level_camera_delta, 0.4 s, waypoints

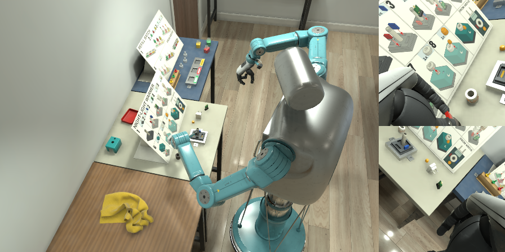R 246 1218 1293, 33 94 -7, -92 34 17, 17, tips 15 24 124, 15 69 126, 6 44 74. L -121 1327 952, 23 97 9, 72 -10 -68, 3, tips 15 -34 124, 15 -60 126, 7 -44 64. Base. Camera 1419, -4 77 63, 100 6 0

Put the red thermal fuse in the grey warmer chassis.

R500500500500500500499t500500500i500500500m500500500 L567499584503460506497t500492498i501508498m500500500
